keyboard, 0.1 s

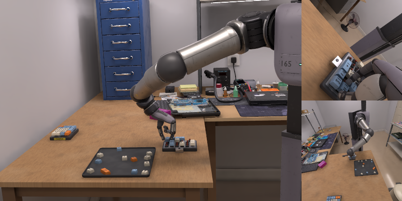R 44 426 1290, 0 100 1, 99 0 -16, 8, tips 13 23 105, 13 51 106, 5 37 59, -8 34 52. Base. Camera 464, -1 21 98, 100 5 0

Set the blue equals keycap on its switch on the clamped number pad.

> a1 r5 s1 e1 z10 thumb 0 -4 0 index -1 7 0
